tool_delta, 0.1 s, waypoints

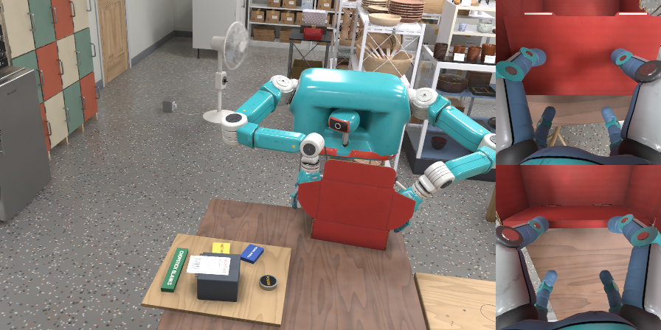R 240 848 1432, 2 100 -2, -86 1 -51, 87, tips 0 -51 123, 50 0 123, 0 50 123, -50 0 123. L 505 848 1364, -58 81 13, -39 -42 82, 95, tips 0 54 123, 54 0 123, 0 -54 123, -54 0 123. Base. Camera 940, 2 45 90, 100 -4 0

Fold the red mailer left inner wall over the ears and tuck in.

R499499510499497499502t500499500i510500500m500501500r499500500 L506505523514486500465t500482499i475500498m500524498r525500498 B500500500
